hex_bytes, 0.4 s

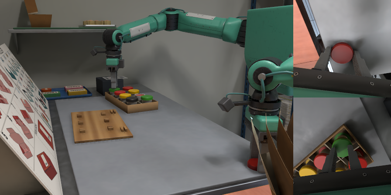R -144 253 1288, 0 100 1, 7 -1 100, 25. L 262 309 637, 0 100 0, 4 0 100, 48. Base. Camera 332, 0 23 97, 100 0 0

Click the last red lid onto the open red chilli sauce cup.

7F78018D4800800800C6C7FB8007FE800800800A88800800800
